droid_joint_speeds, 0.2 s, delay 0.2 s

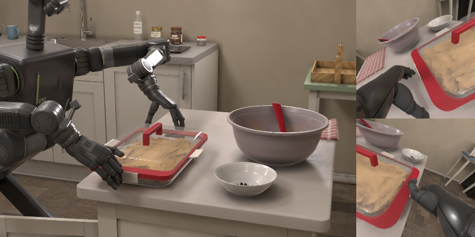R joints 104 72 -96 97 -84 47 -158, 557 -327 44, -4 33 -94, 99 13 0, 0, tips 63 87 73, 21 94 125, 4 93 125, -12 94 122, -30 104 102. L joints 108 46 -98 124 55 -73 96, 500 113 47, 3 -20 -98, -99 -13 0, 96, tips 15 12 123, 22 -106 124, 4 -106 125, -13 -107 121, -28 -105 102. Torso joints 173. Base. Camera 1304 -1358 573, -43 86 -28, 89 45 0

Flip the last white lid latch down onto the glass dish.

[0.28, -0.07, 0.19, 0.01, 0.01, 0.44, 0.16, 1.00, 0.000, 0.000, 0.000, 0.000, 0.000, 0.000, 0.000, 0.000, 0.000, 0.000, 0.000, 0.000, 0.000, 0.000, 0.000, 0.31, -0.03, 0.23, 0.00, 0.44, -0.21, -0.17, 0.00, 0.000, 0.000, 0.000, 0.000, 0.000, 0.000, 0.000, 0.000, 0.000, 0.000, 0.000, 0.000, 0.000, 0.000, 0.000, 0.000, 0.000, 0.000, 0.00]
